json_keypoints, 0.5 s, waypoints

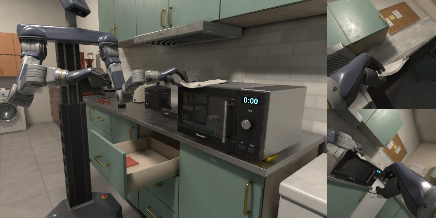R 628 -42 1190, 30 68 -67, 28 61 74, 23, tips 15 28 124, 21 66 125, 4 66 125, -13 66 122, -28 68 109. L 616 387 1199, 41 71 -57, -29 -49 -82, 12, tips 15 -34 124, 21 -61 125, 4 -60 125, -12 -61 122, -28 -61 110. Camera 1411 -347 1271, -78 59 -19, 60 80 0
{"right": {"points": [592.0, -123.5, 1270.0, 622.3, -54.9, 1173.9, 634.1, -28.7, 1205.9], "thumb": [15.0, 27.7, 124.2], "index": [21.2, 65.6, 125.5], "middle": [4.0, 65.8, 125.0], "ring": [-12.6, 65.8, 121.9], "little": [-27.8, 67.7, 109.1]}, "left": {"points": [566.0, 301.8, 1267.3, 611.0, 379.2, 1185.8, 620.2, 394.9, 1212.0], "thumb": [15.1, -33.7, 124.4], "index": [20.9, -60.7, 125.5], "middle": [4.0, -60.4, 125.4], "ring": [-12.3, -61.2, 121.8], "little": [-27.9, -61.5, 109.6]}}

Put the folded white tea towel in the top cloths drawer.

{"right": {"points": [591.9, -123.2, 1269.8, 622.2, -54.6, 1173.6, 634.0, -28.4, 1205.7], "thumb": [14.9, 27.8, 124.2], "index": [21.2, 66.3, 124.6], "middle": [3.8, 65.8, 124.9], "ring": [-12.6, 65.0, 121.8], "little": [-28.1, 67.4, 109.7]}, "left": {"points": [565.2, 299.1, 1264.9, 611.9, 379.3, 1188.2, 617.7, 389.2, 1204.8], "thumb": [15.1, -42.1, 124.5], "index": [20.9, -49.8, 125.7], "middle": [4.0, -50.5, 125.5], "ring": [-12.4, -49.7, 122.0], "little": [-27.1, -49.4, 109.2]}}
